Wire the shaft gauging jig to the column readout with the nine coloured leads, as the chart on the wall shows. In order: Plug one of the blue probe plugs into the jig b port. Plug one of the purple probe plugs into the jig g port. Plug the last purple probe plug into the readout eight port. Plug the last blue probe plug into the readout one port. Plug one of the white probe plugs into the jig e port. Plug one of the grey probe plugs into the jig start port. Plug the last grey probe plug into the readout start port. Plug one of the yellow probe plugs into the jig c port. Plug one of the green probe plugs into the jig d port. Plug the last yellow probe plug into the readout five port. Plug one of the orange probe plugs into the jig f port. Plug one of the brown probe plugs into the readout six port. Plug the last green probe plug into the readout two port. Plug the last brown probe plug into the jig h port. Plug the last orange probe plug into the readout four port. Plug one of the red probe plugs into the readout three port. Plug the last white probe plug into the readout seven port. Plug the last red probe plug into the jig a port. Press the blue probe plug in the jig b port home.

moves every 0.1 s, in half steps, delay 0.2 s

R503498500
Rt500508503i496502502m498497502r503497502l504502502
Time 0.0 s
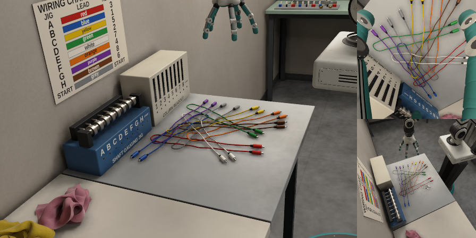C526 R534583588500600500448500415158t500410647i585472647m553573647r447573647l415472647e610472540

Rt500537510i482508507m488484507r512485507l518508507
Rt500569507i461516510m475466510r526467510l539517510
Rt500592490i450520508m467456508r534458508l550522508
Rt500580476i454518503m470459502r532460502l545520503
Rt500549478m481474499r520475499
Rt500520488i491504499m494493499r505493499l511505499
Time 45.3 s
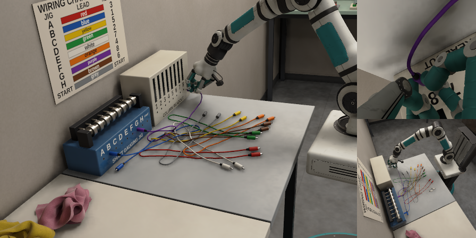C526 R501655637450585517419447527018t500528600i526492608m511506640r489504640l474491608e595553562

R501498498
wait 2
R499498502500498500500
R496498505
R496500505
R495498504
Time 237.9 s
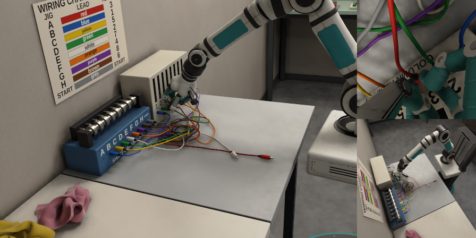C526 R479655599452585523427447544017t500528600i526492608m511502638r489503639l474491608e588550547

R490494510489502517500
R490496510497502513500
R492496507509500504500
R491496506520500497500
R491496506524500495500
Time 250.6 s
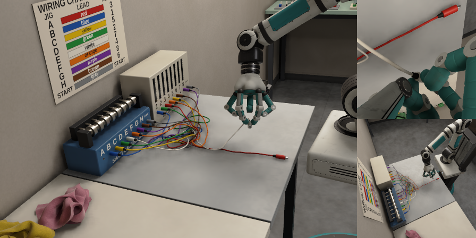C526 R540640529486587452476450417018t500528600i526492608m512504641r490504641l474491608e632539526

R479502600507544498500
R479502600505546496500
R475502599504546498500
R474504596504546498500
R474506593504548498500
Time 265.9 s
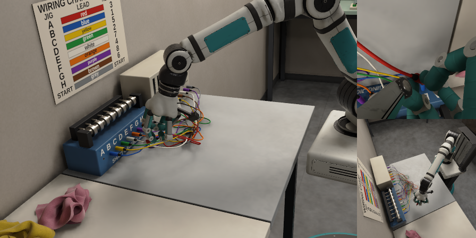C526 R466639505465594498406465495019t500528600i526492608m511505640r489506641l474491608e586550522

R430530489502552514500
R430534489505550514500
R434538495506540515500
R440540499506530515500
R456532504506516512500
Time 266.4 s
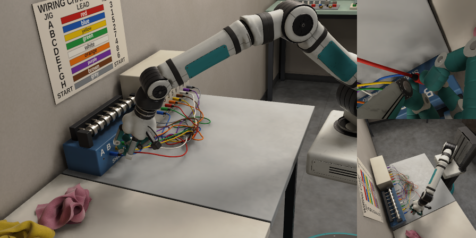C526 R444649503458588521420453538019t500528600i526492608m511504640r489506641l474491608e566565513

R472524507506504509500
R488510506
R498502503500500503500
hold
hold
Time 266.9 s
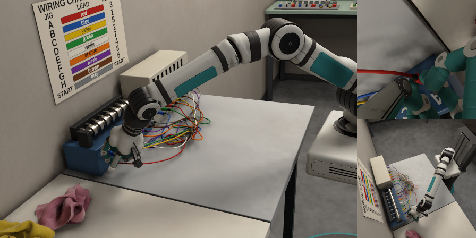C526 R436655504454585526427447542019t500528600i526492608m511504640r489506641l474491608e561572511

R500496503498502499500
R496494505498504496500
R496496505
R498498503
R496496505
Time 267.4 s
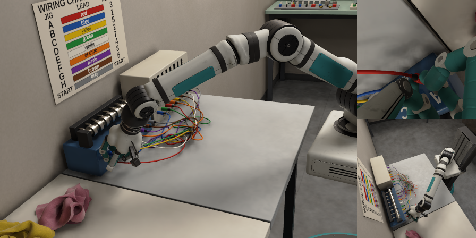C526 R436655504456586527426449544019t500528600i526492608m511504640r489506641l474491608e559574511

R495496506499500502500
R492496507496498509500
R491494508491496518500
R487494510487498523500
R486494512489500521500
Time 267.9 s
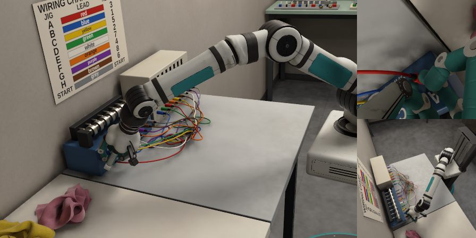C526 R434655505452584524428446545018t500528600i526492608m510502639r489505640l474491608e559574512

R487496507506500512500
R489496504524500498500
R489498501534500491500
R489496501536500490500
R489496501532500491500
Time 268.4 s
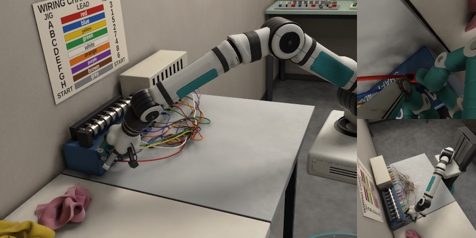C526 R431654506446578531432438538017t500528600i526492608m510497635r488499637l474491608e559574511

R489496504524500495500
R492498507503500502500
R494496508486500509500
R494496511479500511500
R493496510479500511500
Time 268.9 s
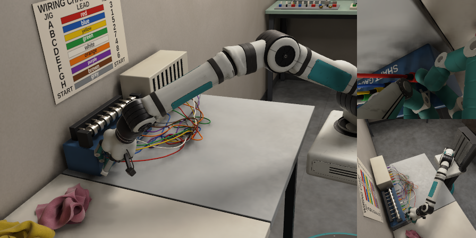C526 R430654507448576540430436532017t500528600i526492608m510497635r488499637l474491608e557578508

hold
R495496506495498504500
R507496500
R519496495
R516496495
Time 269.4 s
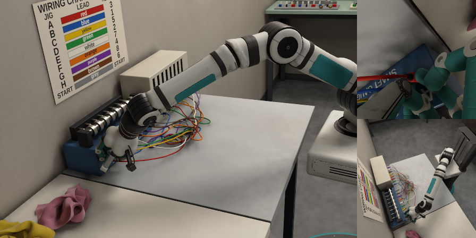C526 R431654507444577532433436538017t500528600i526492608m510498636r489500638l474491608e560574511

R510496497
hold
hold
Rm500505500r499505499
Rm503507500r497507500
Rm503508500r497508500
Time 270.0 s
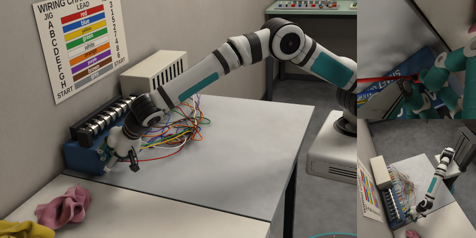C526 R432655506444577532433436538018t500528600i526492608m511503640r489505641l474491608e561572510

Rm503508500r497508499
Rm505511504r495511503
Rm503510506r497508505
Rm500506504r501503504
Rm497503503r502500503
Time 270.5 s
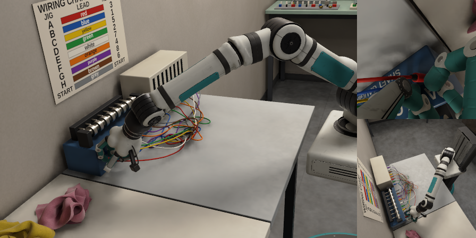C526 R432654506444577532433436538032t500528600i526492608m515514641r485517641l474491608e561572510

Rm495503503r501499502
Rm493504502
Rm494505503
Rm498508503
R504494501m504509504
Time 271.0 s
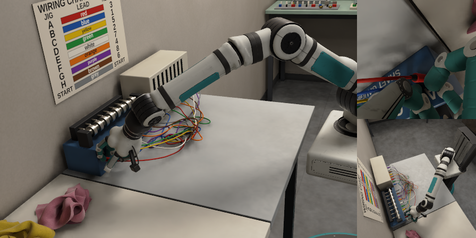C526 R433654506444577532433436538033t500528600i526492608m511518645r485519646l474491608e561572510

R521478496m509510503
R543460490502498501500m511506501
R575454487502494504500m508500499
R589460492501492506500m500495498r501500500
R544486521502492504500m496495499
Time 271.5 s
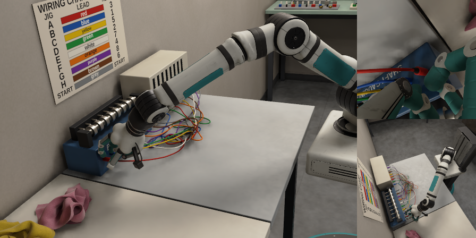C526 R437650505443576532433435537039t500528600i526492608m517526649r485519646l474491608e565567510

R485518546503494502500m495496499
R464536543m496498499
R476532525
R491514508m499499500
R500502503
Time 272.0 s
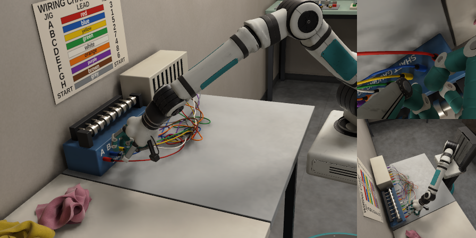C526 R442651510439574530434432532036t500528600i526492608m515520647r485519646l474491608e570562514

hold
hold
R507504500
R513512500
R516514499
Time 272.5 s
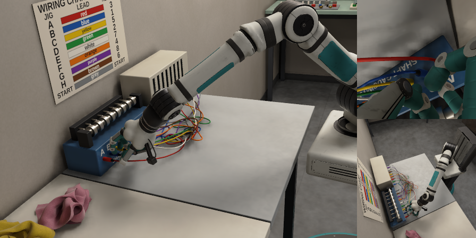C526 R442652511439573530434432532035t500528600i526492608m515520647r485519646l474491608e570562514

R514512498
R510506500
hold
hold
hold
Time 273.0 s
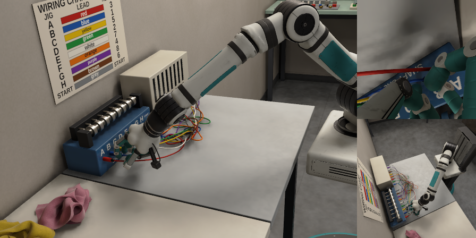C526 R444656511439573530434432532035t500528600i526492608m515520647r485519646l474491608e570562514

hold
Rm495494500r505494500
hold
Rm495494500r505494500
Rm495493500r505493500
Rm495493499r505493500
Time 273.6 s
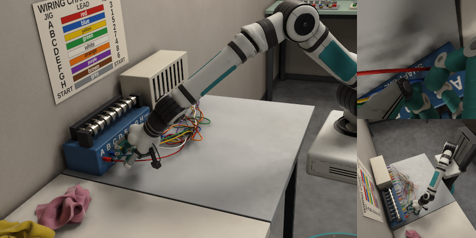C526 R444656511439573530434432532028t500528600i526492608m511515647r489515646l474491608e570562514

Rm496495499
Rm497496499r503496499
hold
Rr502498499
hold
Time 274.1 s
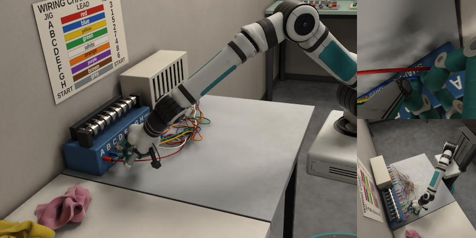C526 R444656511439573530434432532020t500528600i526492608m509510648r492510648l474491608e570562514

hold
R496494502
R488492506
R485490506
R486490505
R486492505m497507501r503502500
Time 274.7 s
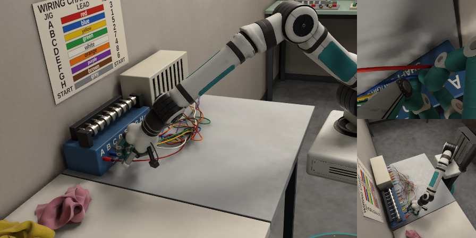C526 R442655511439574530434432532015t500528600i526492608m507504646r492507647l474491608e569563514

R488494506m495511502r505504500
R488492506m493512502r508505500
R485490506m493513503r510508500
R487492507m494514504
R488494509m495515505r509509501
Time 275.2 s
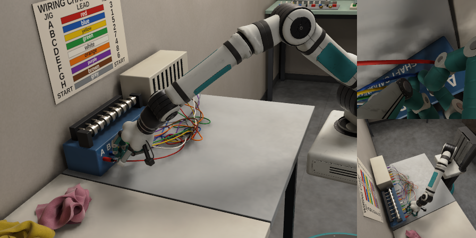C526 R440653512439574530433432532016t500528600i526492608m508505645r491505646l474491608e568564514

R486494509
R484494511
R483496512500500503500
R483496512
R483498512
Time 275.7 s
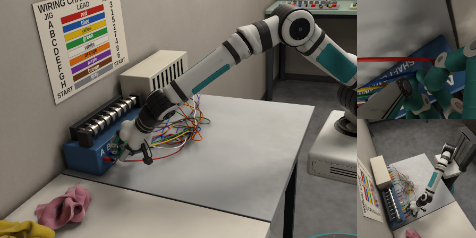C526 R438653512439574529433433532014t500528600i526492608m508501644r490500644l474491608e567565514

R487498510
R499500504
R511500499
R519500495
R520498493
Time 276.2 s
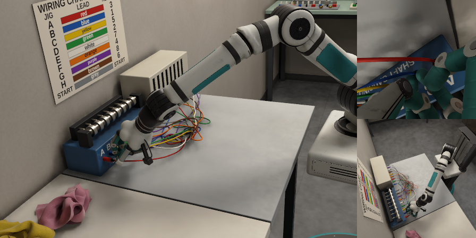C526 R439653512439574529433432532014t500528600i526492608m508503645r491503645l474491608e567564514

R514498495m496501498r504500499
Rm498495496r500496498
R504498501m498492496r499495498
Rm498495498
Rm505506500r495506500
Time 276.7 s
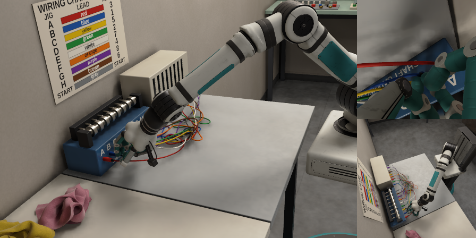C526 R442653511439573530434432532018t500528600i526492608m507511647r494509647l474491608e570562514

hold
Rr496507500
Rm505507500r496507500
Rr496506500
hold
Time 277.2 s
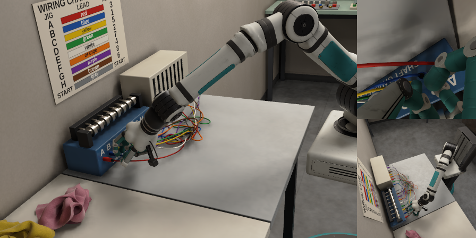C526 R442653511439573530434432532027t500528600i526492608m511516647r489514646l474491608e570562514

hold
hold
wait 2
R515478494498500499500
R533456487498500496500
R555440477496500492500
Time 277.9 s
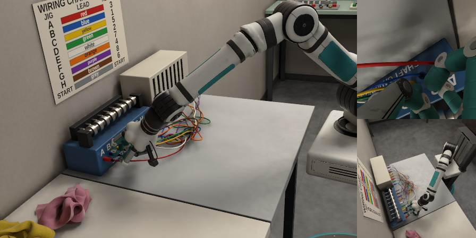C526 R443653511439573530434432532035t500528600i526492608m514520647r486520647l474491608e570562514

R573440467494500488500
R582440462494500485500
R585444462492500484500
R585442462492500481500
R581438464491502478500
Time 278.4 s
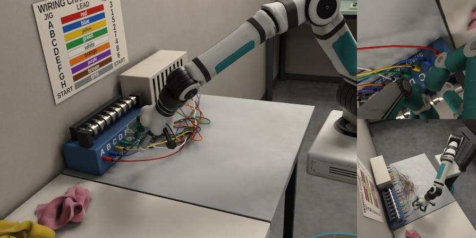C526 R460638502446580526428440534035t500528600i526492608m514520647r486520647l474491608e583552514

R566434470490502480500
R551434476491500483500
R541454483495500486500
R533478487497500490500
R519490492
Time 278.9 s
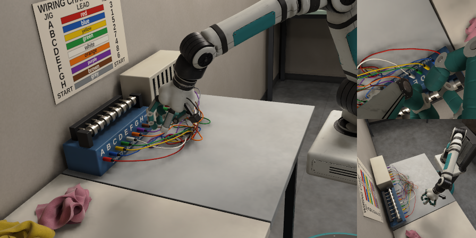C526 R477622494459589519420455539035t500528600i526492608m514520647r486520647l474491608e596545516

hold
hold
hold
Rt500497507i501500504m502502501r498503501l499500504
Rt500479531i509497521m511515505r489515505l491497521
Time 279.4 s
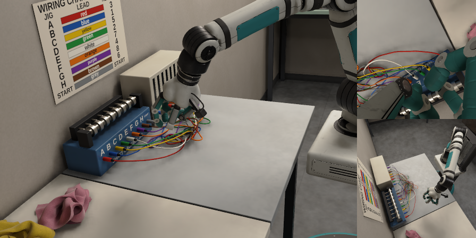C526 R481621492462591519418458539035t500528600i526492608m514520647r486520647l474491608e598545516

Rt500435551i532489537m525534505r475534506l468490537
Rt500400542i548484534m533546500r467546500l453485534
Rt500405518i551483518m529540495r471541495l450484518
Rt500439498i534489504
Rt500472494i517494499l483494499
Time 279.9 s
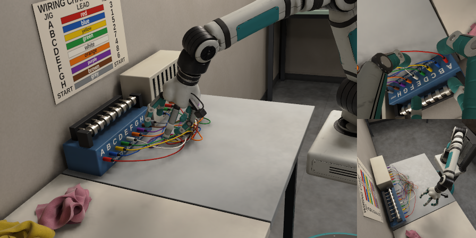C526 R481621492462591519418458539126t500438653i569478648m544561651r456561651l431478648e598545516

Rt500490496l494498499
Rt500496498
hold
hold
hold
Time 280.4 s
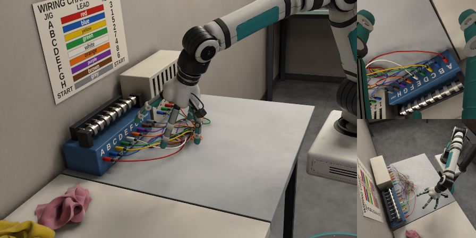C526 R481621492462591519418458539158t500410646i586472647m552572647r448573647l415472647e598545516

hold
hold
hold
hold
hold
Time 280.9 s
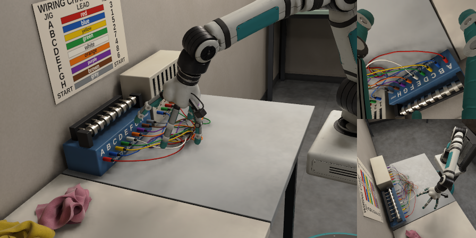C526 R481621492462591519418458539158t500410646i586472647m552572647r448573646l415472647e598545516

hold
hold
hold
hold
hold
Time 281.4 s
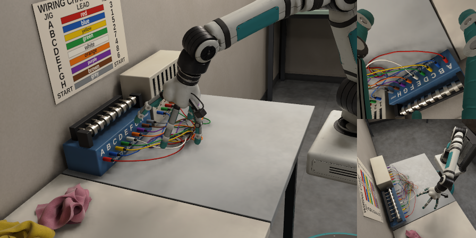C526 R481621492462591519418458539158t500410646i586472647m552572647r448573646l415472647e598545516

done
